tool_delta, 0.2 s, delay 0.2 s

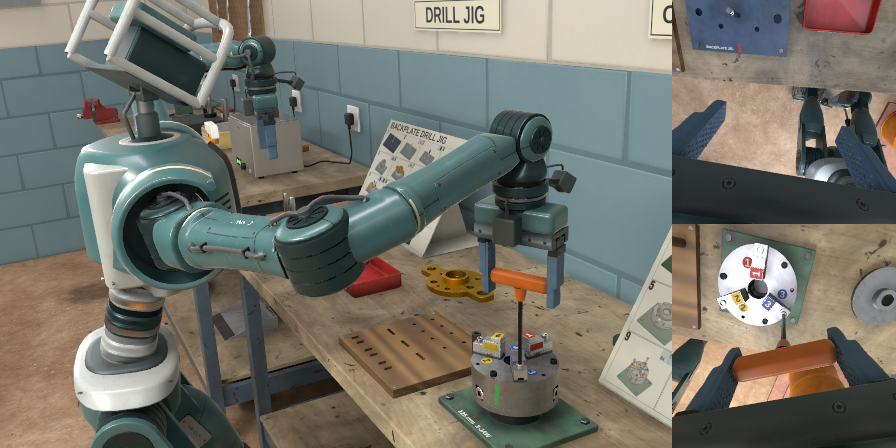R 217 397 890, 1 100 1, 74 0 -67, 83. L -173 316 1558, 0 100 0, 25 0 -97, 110. Base. Camera 628, -2 31 95, 100 7 0

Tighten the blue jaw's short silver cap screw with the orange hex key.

R500501494500500485490 L500500500 B500500500
